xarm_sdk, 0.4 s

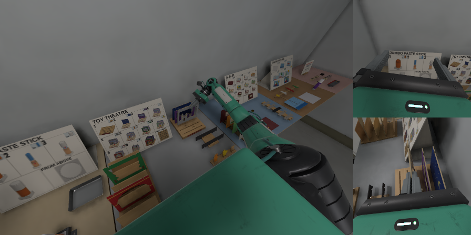R 619 -445 186, 0 79 -61, 100 0 -1, 2. L 468 516 483, 95 -11 -29, -13 -99 -5, 110. Base. Head -30 46. Camera 125 -41 729, 60 -35 -72, -50 -86 0
right.set_servo_cartesian([619.5, -445.4, 185.8, -179.4, -52.6, 89.2])
right.set_gripper_position(19)
left.set_servo_cartesian([468.1, 516.2, 482.6, -170.0, -72.8, -16.9])
left.set_gripper_position(850)
base.move(0.0, 0.0, 0.0)
head.move(-30.2, 45.8)

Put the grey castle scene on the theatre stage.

right.set_servo_cartesian([619.8, -445.2, 174.1, -179.6, -52.3, 89.2])
right.set_gripper_position(0)
left.set_servo_cartesian([467.2, 515.9, 482.8, -169.9, -72.9, -17.0])
